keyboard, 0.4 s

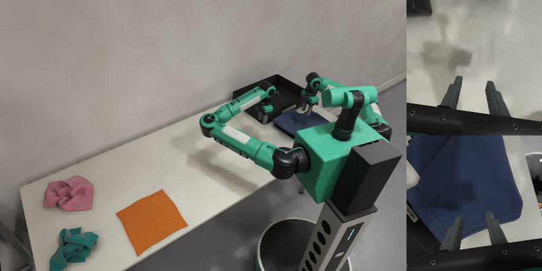R 587 1020 1390, 0 100 -1, 31 0 -95, 38. L 311 1016 1308, 0 100 0, 32 0 -95, 40. Base. Camera 2039, -2 65 76, 100 3 0

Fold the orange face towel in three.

B -40 103 2.1
